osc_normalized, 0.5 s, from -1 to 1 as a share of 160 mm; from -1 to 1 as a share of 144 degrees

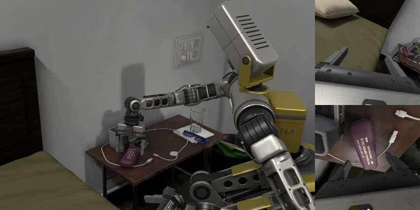R 501 -206 55, 2 21 -98, -99 12 1, 102. L 379 377 204, 88 -36 -32, -36 -93 6, 110. Camera 269 1211 894, 8 -92 -39, -99 -10 4

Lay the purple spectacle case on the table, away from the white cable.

[-0.004, 0.020, -0.214, -0.001, -0.002, -0.001, -0.67, 0.000, 0.000, 0.000, 0.000, 0.000, 0.000, -1.00]
